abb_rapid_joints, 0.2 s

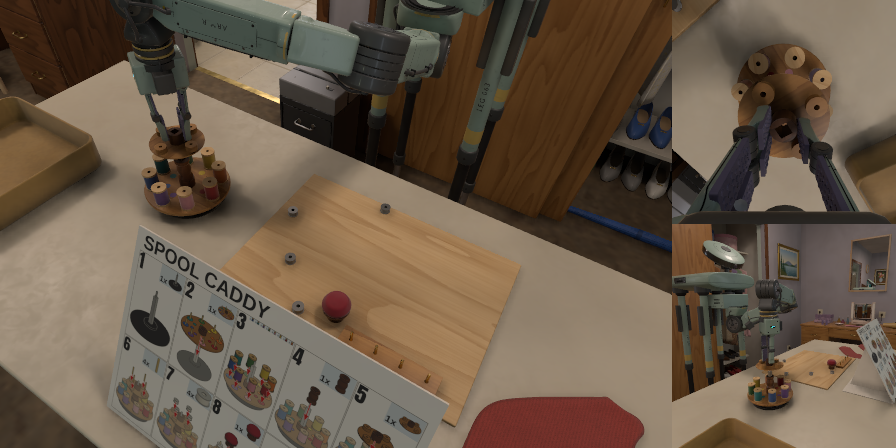R joints -13 111 85 84 70 97 50, 696 -291 173, 0 0 -100, 84 -54 0, 26. Torso joints 592. Base. Camera 1168 325 709, -60 -32 -73, -52 85 5
MoveAbsJ [-12.8,110.9,84.7,83.6,69.6,97.0,49.5], vmax, fine, tool0;
g_MoveTo 25.7;
Set_torso [591.9];
Set_base [0.0,0.0,0.0];

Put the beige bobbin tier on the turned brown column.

MoveAbsJ [-12.9,110.6,85.0,84.0,69.9,96.6,49.4], vmax, fine, tool0;
g_MoveTo 16.1;
